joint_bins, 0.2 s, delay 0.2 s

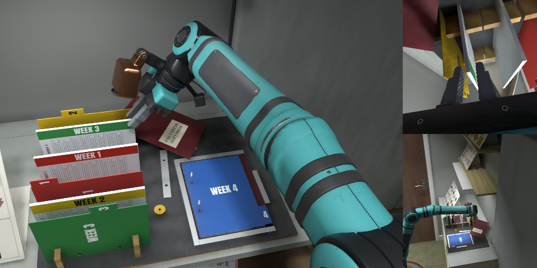R joints 35 15 86 41 77 -93, 774 -320 960, 42 48 -77, -75 66 0, 20. Base. Camera 294 136 1572, 38 -59 -71, -81 -58 5

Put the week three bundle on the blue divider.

128 128 128 128 128 128 46 128 128 128
